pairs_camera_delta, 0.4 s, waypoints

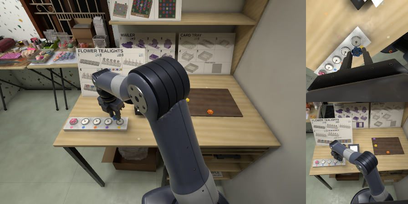R -188 71 690, 1 70 71, 89 32 -32, 32. Base. Head -6 45. Camera 632, 0 -71 -71

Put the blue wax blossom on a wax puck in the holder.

position x=-162 y=-14 z=+8 rotation rx=+0.2 ry=+2.2 rz=+2.6 grip=-2 | base forward=+0 left=+0 turn_left=+0.0
